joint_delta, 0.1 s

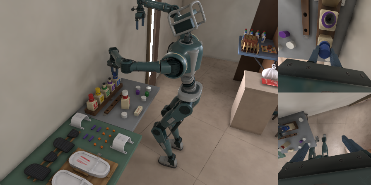R joints 141 26 -128 63 -46 102 -154, 505 -237 463, 0 0 -100, 0 -100 0, 110. L joints 87 24 -90 68 -93 89 -50, 568 139 148, 0 1 -100, 100 -8 0, 33. Torso joints 405. Base. Camera -225 1368 985, 34 -74 -58, -91 -42 1

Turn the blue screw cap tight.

L500502500501501494213467 B500500500
